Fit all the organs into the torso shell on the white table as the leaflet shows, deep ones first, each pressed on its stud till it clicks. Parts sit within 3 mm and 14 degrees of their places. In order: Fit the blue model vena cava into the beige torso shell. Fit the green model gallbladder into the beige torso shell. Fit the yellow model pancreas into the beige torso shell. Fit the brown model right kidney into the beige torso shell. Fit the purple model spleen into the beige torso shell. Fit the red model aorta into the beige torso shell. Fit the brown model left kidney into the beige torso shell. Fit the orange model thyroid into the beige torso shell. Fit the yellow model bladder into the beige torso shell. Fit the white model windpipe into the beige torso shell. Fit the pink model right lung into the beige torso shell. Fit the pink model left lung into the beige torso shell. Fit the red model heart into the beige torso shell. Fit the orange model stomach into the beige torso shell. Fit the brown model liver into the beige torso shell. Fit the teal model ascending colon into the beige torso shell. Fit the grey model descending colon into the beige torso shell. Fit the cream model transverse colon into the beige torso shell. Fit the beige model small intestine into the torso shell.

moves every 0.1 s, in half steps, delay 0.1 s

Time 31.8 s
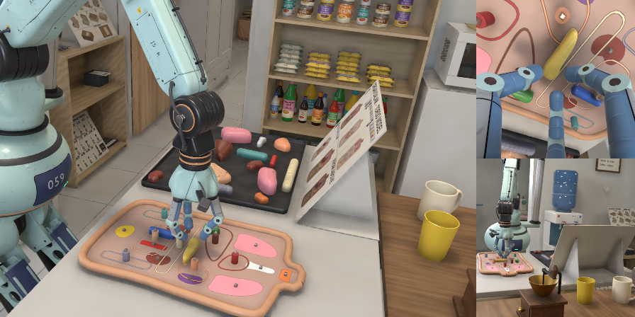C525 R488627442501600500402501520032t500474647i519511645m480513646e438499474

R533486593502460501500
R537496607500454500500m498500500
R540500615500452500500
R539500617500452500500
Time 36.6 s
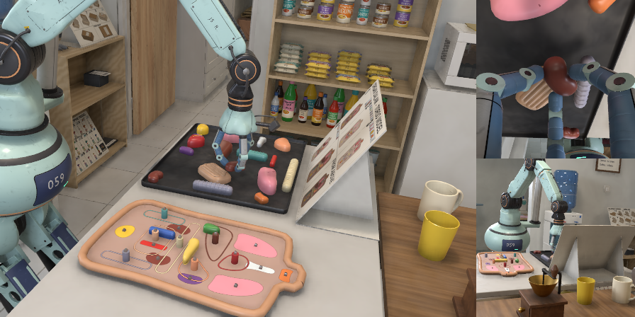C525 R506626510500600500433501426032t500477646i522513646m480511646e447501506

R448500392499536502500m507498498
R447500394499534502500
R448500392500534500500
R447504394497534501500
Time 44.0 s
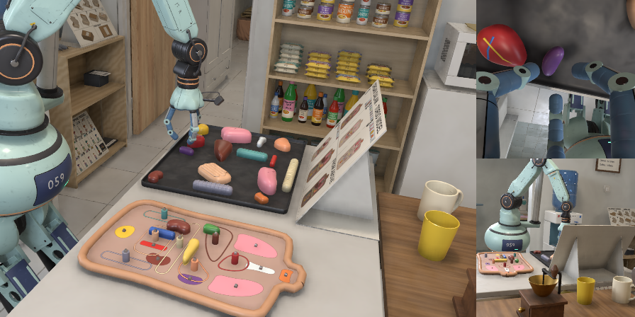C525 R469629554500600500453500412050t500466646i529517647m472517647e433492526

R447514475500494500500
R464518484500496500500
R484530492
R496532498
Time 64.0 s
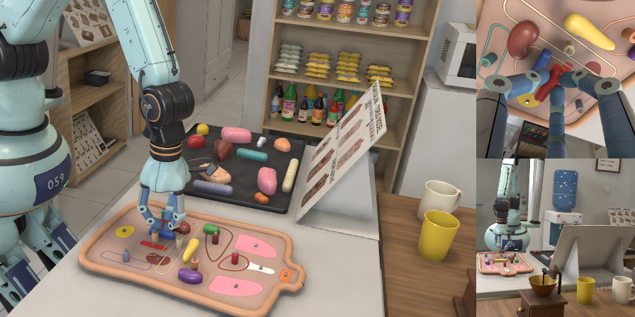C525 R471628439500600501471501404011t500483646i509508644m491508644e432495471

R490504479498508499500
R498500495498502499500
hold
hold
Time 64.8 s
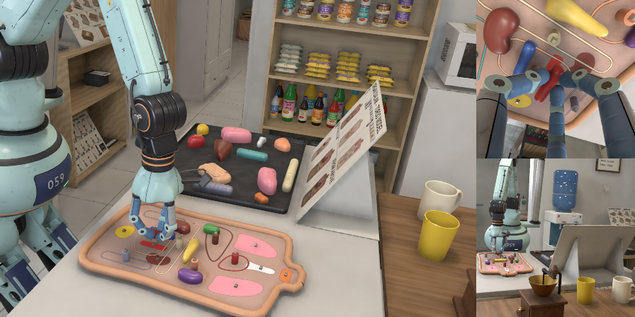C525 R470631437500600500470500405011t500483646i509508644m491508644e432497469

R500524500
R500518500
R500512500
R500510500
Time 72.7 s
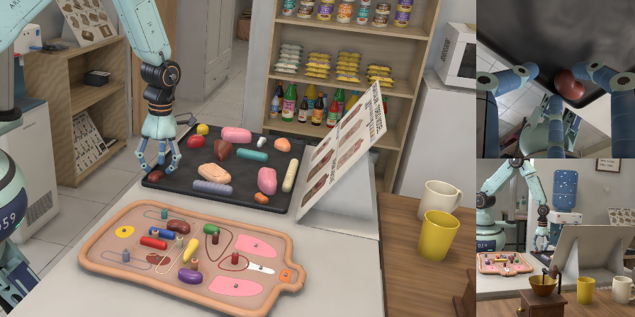C525 R459635520500600500500500400044t500470647i526515647m474515647e427498489

R514500494
R517500493
R517500493
R517500493
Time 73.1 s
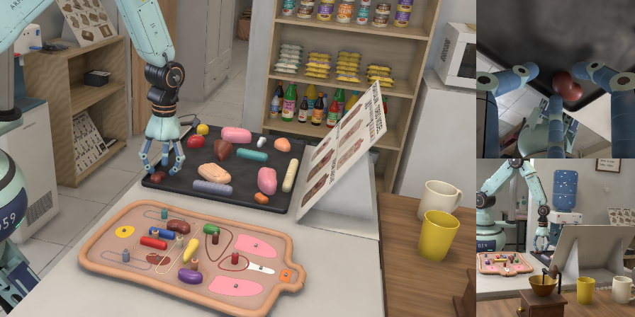C525 R462635518500600500500500400044t500470647i526515647m474515647e429499488

R519500494
R519500494
R516500495
R509500496
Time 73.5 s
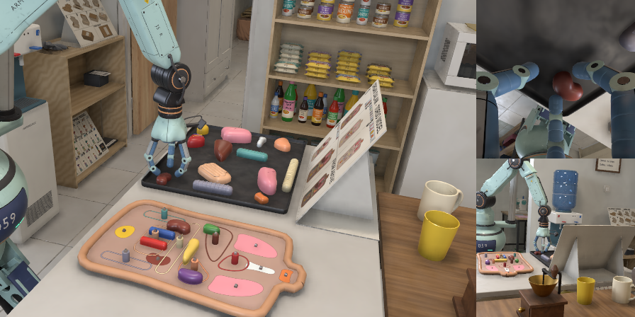C525 R465635517500600500500500400044t500470647i526515647m474515647e430500487

R504498497
R500494500
R500490500
R500484500
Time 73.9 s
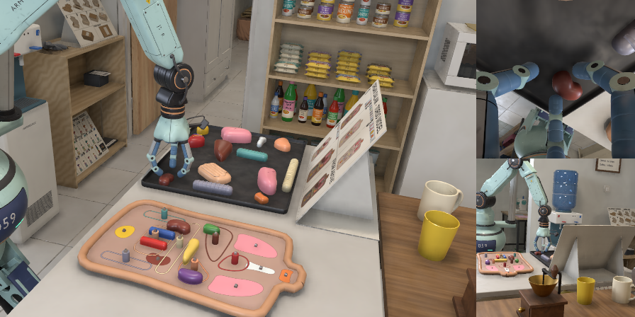C525 R466635516500600500500500400044t500470647i526515647m474515647e430499486

R496478498
R486472484
R476470472
R481480479
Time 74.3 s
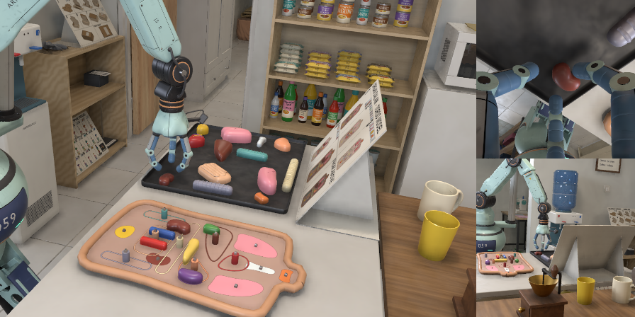C525 R465630515500600500500500400044t500470647i526515647m474515647e427496484

hold
hold
hold
R503520499499502502500
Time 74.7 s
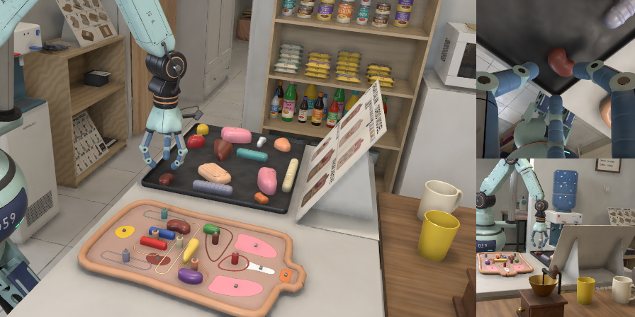C525 R463628512500600500500500400044t500470647i526515647m474515647e425493482

R504538497
R504542497500502500500
R501536498
R500528500
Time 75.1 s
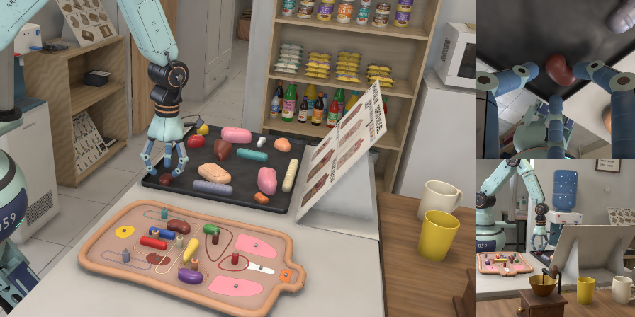C525 R463635512500600500499500400044t500470647i526515647m474515647e430498484

R499518502
hold
hold
hold
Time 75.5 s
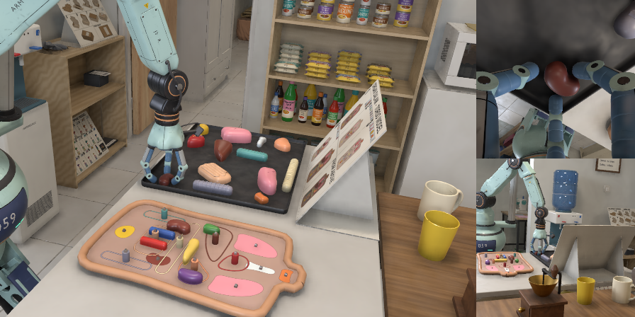C525 R463638512500600500498500400044t500470647i526515647m474515647e431500485

Rt500505500i496497500m505497500
hold
Rt500505500i496497500m505497500
Rt500505500i495497500m505497500
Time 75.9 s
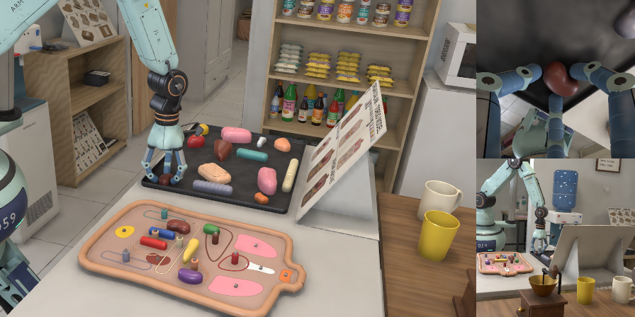C525 R463638512500600500498500400036t500474647i523513647m477513647e431500485

Rt500505500i499500500m501499500
Rt500501500i498499499m503499499
Rt500503498i493497497m507496497
Rt500505497i489494495m510494495
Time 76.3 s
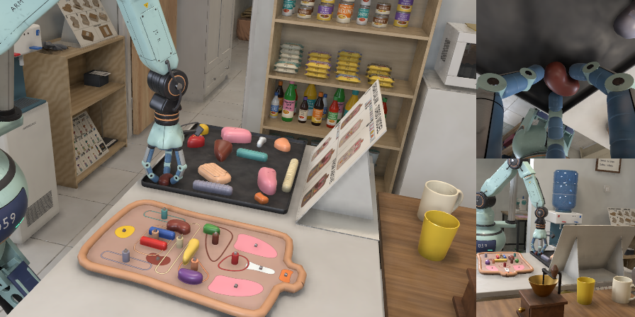C525 R463638512500600500498500400033t500476647i523513647m479512647e431500485

Ri490494496m509495496
hold
Rt500505498m509498497
hold
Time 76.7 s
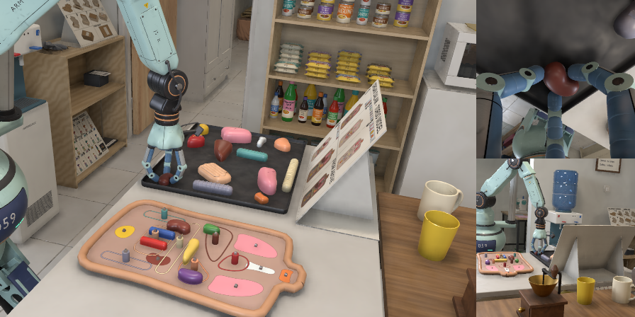C525 R463638512500600500498500400031t500477646i522512646m480510646e431500485

hold
R500486496500498500500
R503470486500492500500
R505452460500478500500
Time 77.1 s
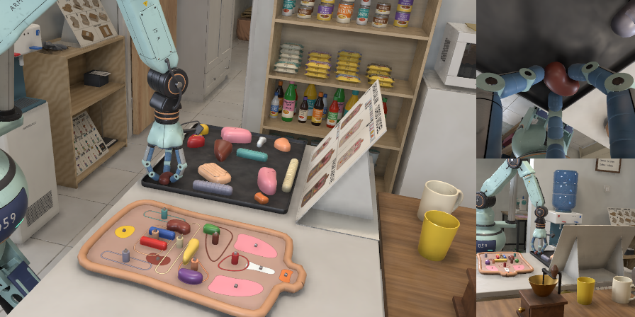C525 R463636511500600500500500400031t500477646i522512646m480511646e430499485

R506444431500462500500
R508454401502448501500
R511476382501438503500
R512492371499430502500
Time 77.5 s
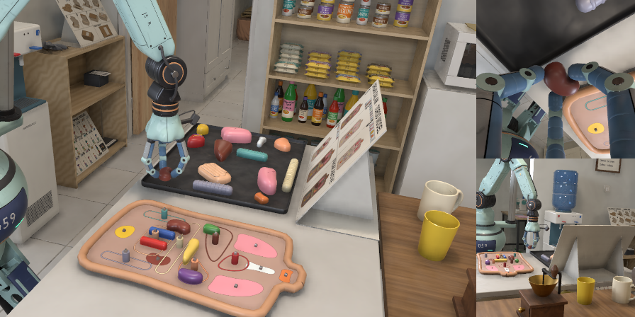C525 R465626494500600501532501405031t500477646i522512646m480511646e425491474

R512498367500428500500
R513500365500426500500
R513502365498426499500
R513504365498426499500
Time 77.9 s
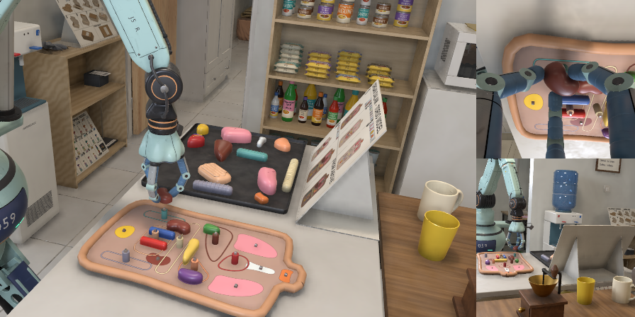C525 R468626461500600501581500441031t500477646i522512647m480511646e424489456

R514506368500428500500m509499497
R511510378499434502500
R510514393498442499500
R509514421498456499500
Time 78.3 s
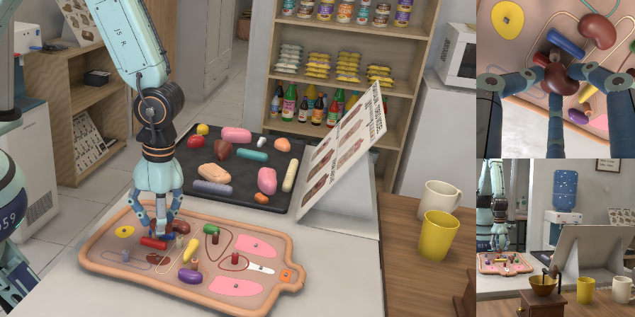C525 R470627437500600501598501482031t500477646i522512647m480512646e425490447

R506512449498472499500
R504508475498486499500
hold
R500500500497500501500
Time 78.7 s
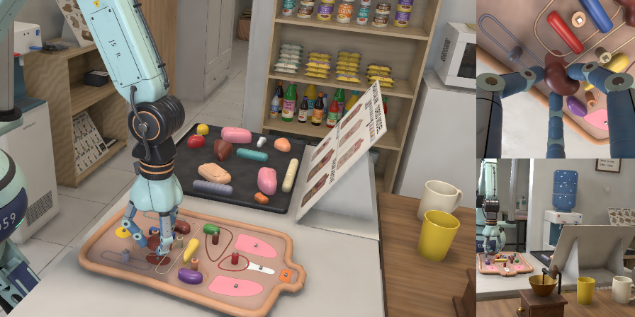C525 R471629427500600501600500501031t500477646i522512647m481512646e427493441

hold
hold
R499510502500504500500
R498518504500506500500
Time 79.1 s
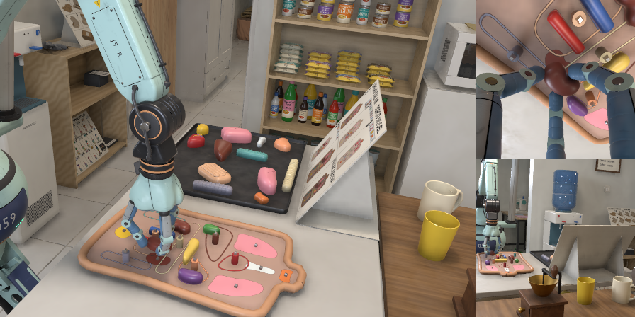C525 R471629427500600500600500500031t500477646i522512647m481512646e427493441

R498522504
R499522502
R500520500
R500516500
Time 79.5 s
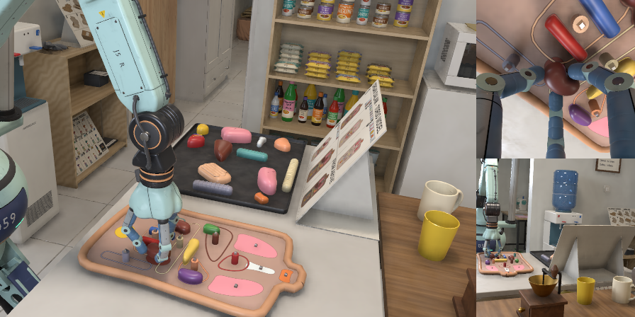C525 R471634428500600500600500498031t500477646i522512647m481512646e430496441

R500512500i489496496m507498498
R500510500
R500510500
R500508500
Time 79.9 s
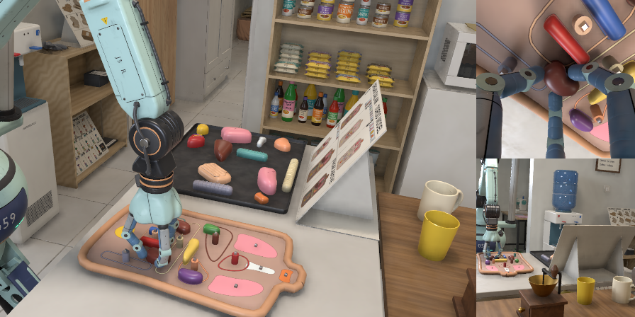C525 R471636428500600500600500498031t500477646i522512646m480511646e432497440

R500508500
R500508500500500500500
hold
hold
